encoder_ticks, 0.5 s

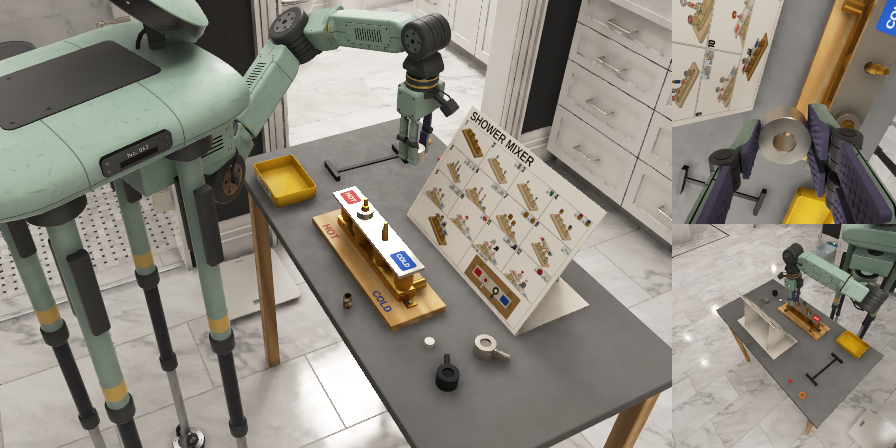R joints -17 117 67 101 58 104 -2, 543 -282 257, 1 0 -100, -100 3 -1, 36. Torso joints 619. Base. Camera -396 -980 1022, 55 54 -64, 70 -71 0
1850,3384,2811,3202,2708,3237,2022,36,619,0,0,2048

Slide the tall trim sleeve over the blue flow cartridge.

1932,3354,2812,3374,2701,3155,1996,31,618,0,0,2048
